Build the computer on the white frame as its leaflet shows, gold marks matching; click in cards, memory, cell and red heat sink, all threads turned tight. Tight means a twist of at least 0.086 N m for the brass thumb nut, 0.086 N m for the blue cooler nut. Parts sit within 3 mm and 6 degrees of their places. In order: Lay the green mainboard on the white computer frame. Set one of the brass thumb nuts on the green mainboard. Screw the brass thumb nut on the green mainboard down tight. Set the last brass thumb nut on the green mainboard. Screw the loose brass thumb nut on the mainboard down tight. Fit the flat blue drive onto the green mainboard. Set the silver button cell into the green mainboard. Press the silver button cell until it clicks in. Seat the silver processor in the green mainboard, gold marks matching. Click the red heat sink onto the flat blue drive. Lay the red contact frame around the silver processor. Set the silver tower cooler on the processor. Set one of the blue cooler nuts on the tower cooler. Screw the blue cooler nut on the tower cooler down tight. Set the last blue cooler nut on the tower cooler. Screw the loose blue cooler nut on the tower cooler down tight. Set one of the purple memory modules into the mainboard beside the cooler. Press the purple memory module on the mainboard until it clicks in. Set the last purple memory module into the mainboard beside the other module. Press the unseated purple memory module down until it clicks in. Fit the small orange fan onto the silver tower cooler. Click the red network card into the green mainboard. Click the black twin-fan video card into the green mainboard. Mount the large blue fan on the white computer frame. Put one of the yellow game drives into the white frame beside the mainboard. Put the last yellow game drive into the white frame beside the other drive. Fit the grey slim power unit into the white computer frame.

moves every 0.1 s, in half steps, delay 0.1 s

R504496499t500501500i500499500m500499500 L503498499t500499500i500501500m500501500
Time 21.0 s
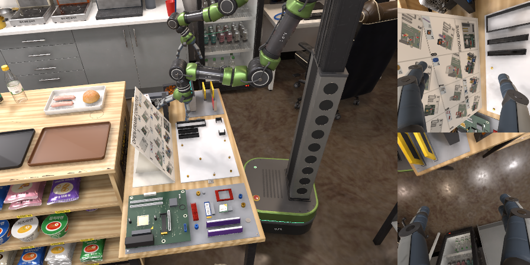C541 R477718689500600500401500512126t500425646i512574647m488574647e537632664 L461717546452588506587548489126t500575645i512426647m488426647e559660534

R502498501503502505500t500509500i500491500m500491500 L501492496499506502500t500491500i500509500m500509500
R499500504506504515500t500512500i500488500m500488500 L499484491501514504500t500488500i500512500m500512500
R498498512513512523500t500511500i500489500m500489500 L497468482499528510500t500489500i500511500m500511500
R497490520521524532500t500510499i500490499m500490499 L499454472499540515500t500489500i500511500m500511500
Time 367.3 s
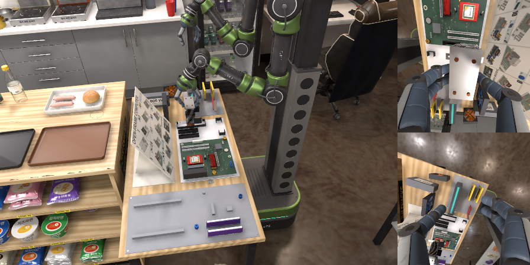C541 R481678656500600500586500550065t500458645i512540646m488540646e555681643 L481705545502600500401502488038t500527644i512472646m488472646e576681530

B500512500
B500527500
B500542500
L503498483 B500552501
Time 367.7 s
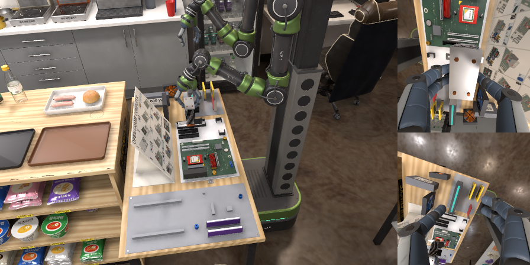C541 R482678653500600499586500550065t500458645i512540646m488540646e556681638 L481705542502600500401502488038t500527644i512472646m488472646e576681525

B500556501
B500554501
B500546500
B499534500
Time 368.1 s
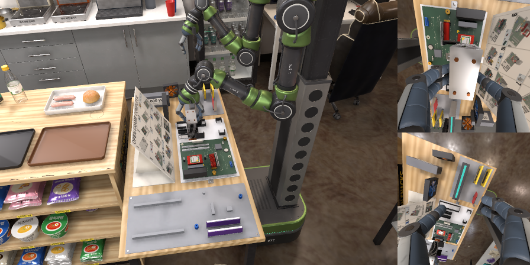C541 R484677626500600501586500551065t500458645i512540646m488540646e558681615 L484705515502600501401502487038t500527644i512472646m488472646e579681502

L500494514497500501500 B499518500
hold
hold
hold
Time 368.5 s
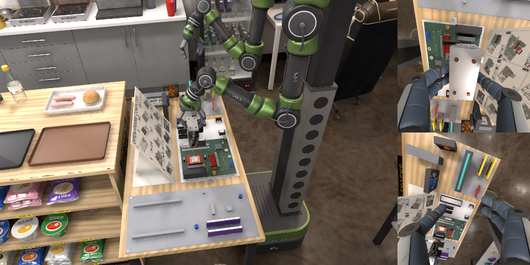C541 R486677617500600500586500550065t500458645i512540646m488540646e559681605 L485705506501600500401501488038t500527644i512472646m488472646e580681493

hold
Lt500474491m500525491
hold
hold
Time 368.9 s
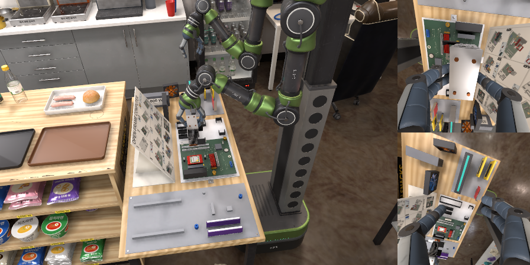C541 R485678619500600500586500551065t500458645i512540646m488540646e559681606 L485705508501600500401501488038t500527644i512472646m488472646e580681493

hold
hold
hold
hold
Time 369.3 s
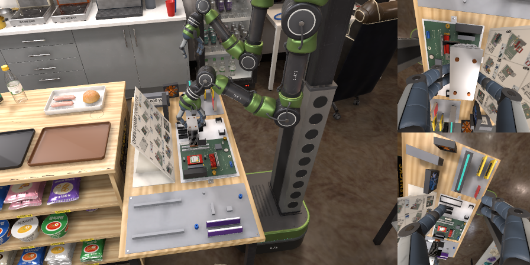C541 R485677618500600500586500551065t500458645i512540646m488540646e559681605 L485705507501600500401501488038t500527644i512473646m488473646e580681493

hold
hold
L503508499
L503522499
